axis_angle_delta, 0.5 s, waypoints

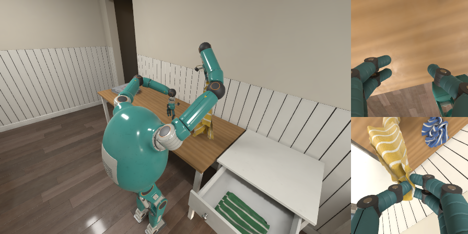R 534 -91 1357, 46 -1 -89, 58 76 29, 0, tips 0 -6 142, 12 8 145, -12 7 144. L 450 194 957, 0 0 -100, -35 -94 0, 56, tips 0 37 145, 12 -36 147, -12 -36 147. Base. Camera -372 -624 1666, 63 58 -52, 70 -71 5

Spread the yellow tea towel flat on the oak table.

right position: 0.0 0.0 0.3; rotation: -0.44 -0.46 0.77 0.9; gripper: 0.0; thumb: 0.0 0.6 -0.3; index: 0.0 -0.6 -0.2; middle: 0.0 -0.5 -0.2
left position: 0.0 0.0 0.0; gripper: 5.6; thumb: 0.0 0.0 0.0; index: 0.0 0.0 0.0; middle: 0.0 0.0 0.0
base: 0.0 0.0 0.0
